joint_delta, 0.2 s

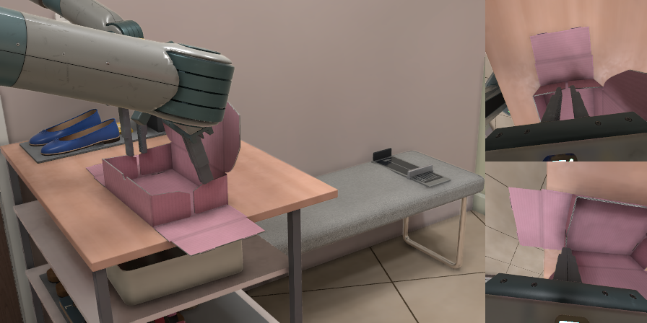R joints 72 16 -93 98 56 -76 80, 618 31 828, 29 12 -95, -12 99 9, 0. L joints 88 50 -114 108 82 -64 -24, 549 289 820, -1 -5 -100, 99 12 -1, 22. Torso joints 729. Base. Camera 178 -1142 1331, 38 85 -36, 90 -42 -5

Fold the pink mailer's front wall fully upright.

R512491506507551461494530 L495498499496494506501501 B500500500
